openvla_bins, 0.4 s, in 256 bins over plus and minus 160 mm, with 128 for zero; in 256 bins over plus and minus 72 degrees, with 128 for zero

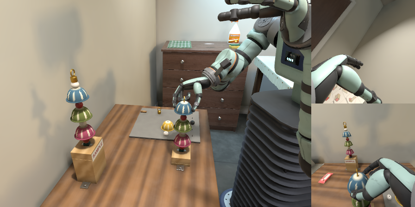R 86 9 621, -30 90 -31, -91 -18 37, 28, tips 13 11 104, 13 66 105, 6 38 53. L 98 -131 276, -98 -9 18, 19 -11 98, 81, tips 13 10 103, 18 -89 104, 3 -90 105. Base. Camera 483, -1 -89 -45

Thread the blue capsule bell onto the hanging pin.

128 128 129 128 128 128 97 128 120 129 127 136 129 128 128 128 128 128 128 128 128 128 255 128 128 128 128 128 128 128 128 128 128 128 128
